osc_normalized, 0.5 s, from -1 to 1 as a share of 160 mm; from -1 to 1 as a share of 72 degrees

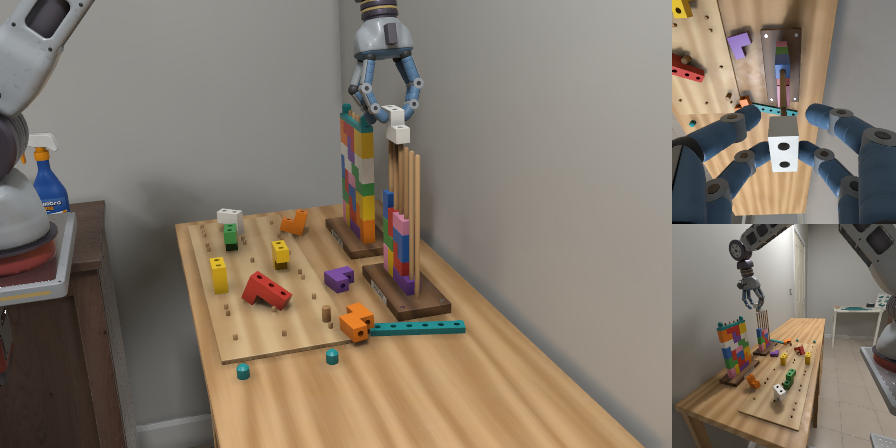R 896 -106 1136, 1 -27 -96, 100 -1 1, 36, tips 19 -26 147, 18 26 147, -18 17 148, -18 -17 148. Camera 498 -1220 1386, 24 91 -35, 96 -27 -4

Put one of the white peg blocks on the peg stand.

[0.003, -0.004, -0.143, 0.000, 0.000, 0.000, 0.43, 0.000, 0.000, 0.000, 0.000, 0.000, 0.000, 0.000, 0.000, 0.000, 0.000, 0.000, 0.000]
